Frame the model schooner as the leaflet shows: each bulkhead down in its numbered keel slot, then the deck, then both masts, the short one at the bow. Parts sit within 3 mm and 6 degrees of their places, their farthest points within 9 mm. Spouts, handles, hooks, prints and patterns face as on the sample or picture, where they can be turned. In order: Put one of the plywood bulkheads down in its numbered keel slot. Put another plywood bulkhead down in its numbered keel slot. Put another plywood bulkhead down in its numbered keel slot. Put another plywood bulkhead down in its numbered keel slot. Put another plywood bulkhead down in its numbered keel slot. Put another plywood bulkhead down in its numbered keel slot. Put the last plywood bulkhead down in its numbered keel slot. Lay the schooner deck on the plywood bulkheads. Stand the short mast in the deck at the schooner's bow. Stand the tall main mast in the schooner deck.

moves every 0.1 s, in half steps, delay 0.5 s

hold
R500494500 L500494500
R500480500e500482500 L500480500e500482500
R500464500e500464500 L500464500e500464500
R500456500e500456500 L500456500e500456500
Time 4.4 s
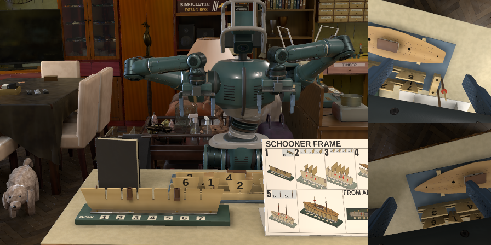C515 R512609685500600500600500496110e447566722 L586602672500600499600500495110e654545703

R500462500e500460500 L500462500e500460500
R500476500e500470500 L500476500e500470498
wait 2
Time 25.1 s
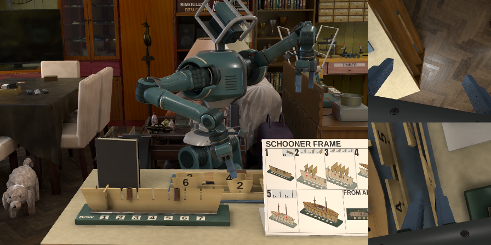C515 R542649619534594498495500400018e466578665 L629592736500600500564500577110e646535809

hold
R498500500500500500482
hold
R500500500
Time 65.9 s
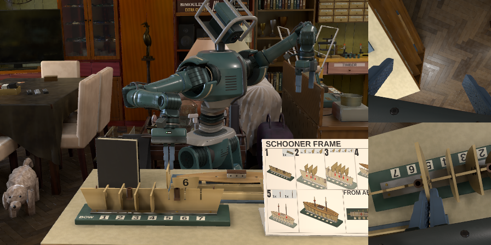C515 R487631593497594465400498504004e451585678 L629592736500600500564500577110e646535809

R498524500
hold
hold
R500506502
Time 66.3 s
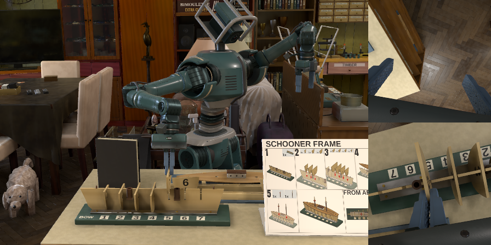C515 R487636593497593464400499504004e451585678 L629592736500600499564500577110e646535809

R500508502
R499514504504500499500
R497522503
R497530503
R500534502
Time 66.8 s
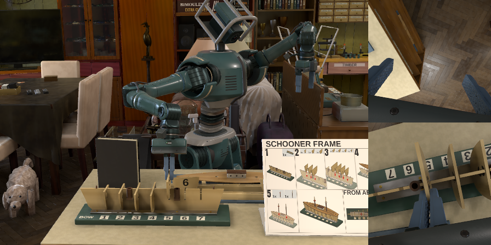C515 R487639593498593464400499504004e451585678 L629592736500600499564500577110e646535809

R498536501
R498538501
R498536501
R498532501
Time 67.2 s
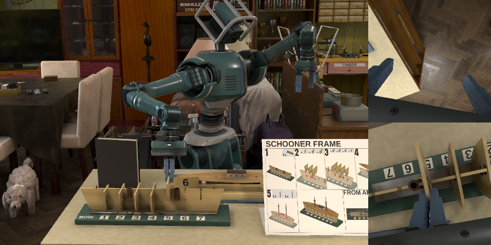C515 R487642593498594465400499504004e451585678 L629592736500600499564500577110e646535809

R498522501502502500500
hold
hold
hold
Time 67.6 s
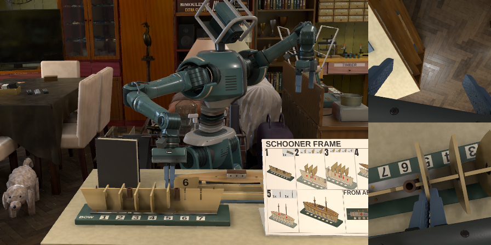C515 R487648593498594465400500503004e451584677 L629592736500600499564500577110e646535809

R500506500502500500500
R500502500500500500500
hold
R500502500500500500511
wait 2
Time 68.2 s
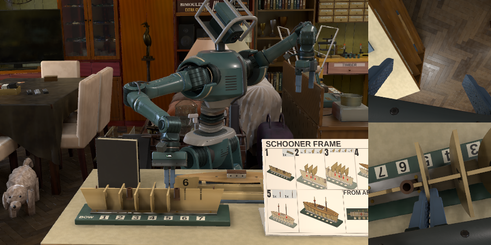C515 R487650593498594465400500504004e451584677 L629592736500600499564500577110e646535809

hold
R500498500
hold
hold
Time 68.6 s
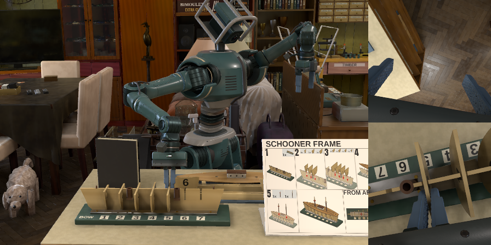C515 R487650593498593465400499504015e451584677 L629592736500600500564500577110e646535809

hold
R500480500e497508505
R500458500e497512505
R501444502
R501440504500504500503
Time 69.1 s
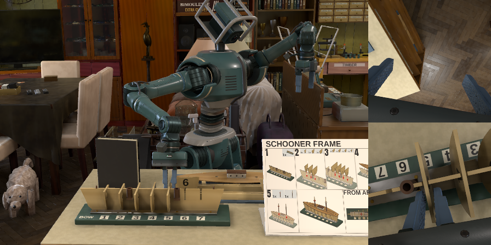C515 R487650593498593465400499504015e451584677 L629592736500600500564500577110e646535809

R502456509502510500500
R505476512502518500500
R510492519500526500500
R512500526500532500500
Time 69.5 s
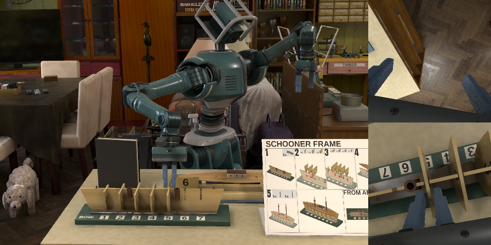C515 R487642593498593464400499504015e450586678 L629592736500600500564500577110e646535809

R513504530500536500500
R515504529502538500500
R515504529502538500500
R513504530500538500500
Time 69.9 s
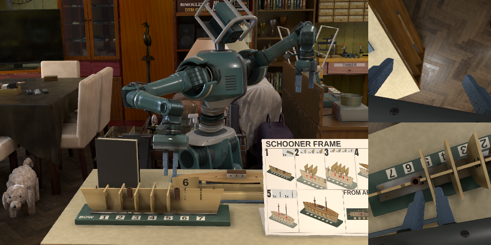C515 R488636596494594465401500517018e450585678 L629592736500600500564500577110e646535809

R513504530500538500500
R515504531502538500500
R515504531502538500500e511498488
R515504531500538500500e511502490
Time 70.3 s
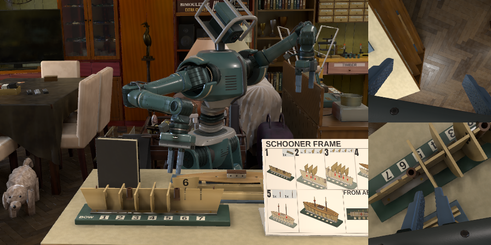C515 R491636602485594469410500543018e451584677 L629592736500600500564500577110e646535809

R515502531500538500500
R515502531500538500500
R514506533502538500500
R517504531502538500500
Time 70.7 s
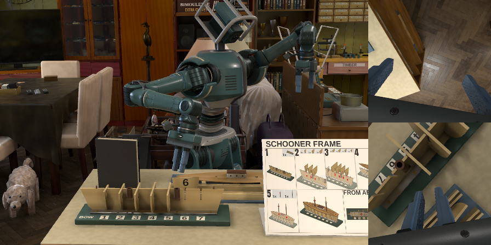C515 R494637609476594474425500567018e453583675 L629592736500600500564500577110e646535809

R515504531500538500500
R515504531500536500500
R514504533500538498500
R517504531500536498500
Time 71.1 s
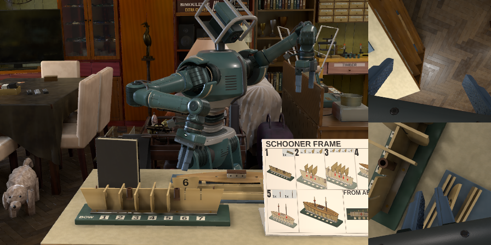C515 R497638616470594482447500585018e455582673 L629592736500600500564500577110e646535809

R515508529502532500500
R513514522502528500500
R507522514500518500500
R504524507500510500500
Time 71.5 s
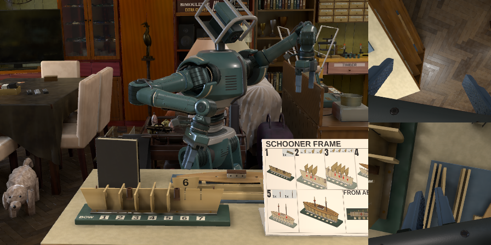C515 R501639622467594490473500596018e457581671 L629592736500600500564500577110e646535809

R501516504
hold
hold
hold
